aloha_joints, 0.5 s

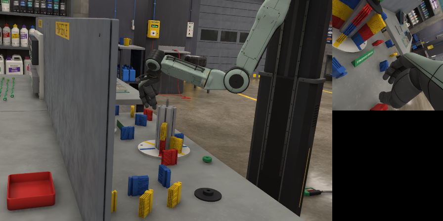R joints 60 13 92 -39 -89 36, 219 -503 158, -34 10 -94, -29 -96 1, 33, tips 20 30 148, 31 82 150, 8 83 150, -14 48 79. Torso joints 785. Base. Camera 1373 618 510, -73 -65 -23, -68 73 7
[1.043, 0.220, 1.602, -0.689, -1.555, 0.621, 0.29, 0.020, 0.030, 0.148, 0.031, 0.082, 0.150, 0.008, 0.083, 0.150, -0.014, 0.048, 0.079, 0.785, 0.000, 0.000, 0.000]

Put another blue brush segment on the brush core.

[1.051, 0.217, 1.607, -0.684, -1.552, 0.616, 0.29, 0.019, 0.031, 0.148, 0.031, 0.082, 0.150, 0.008, 0.083, 0.150, -0.014, 0.049, 0.079, 0.785, 0.064, 0.005, 0.158]
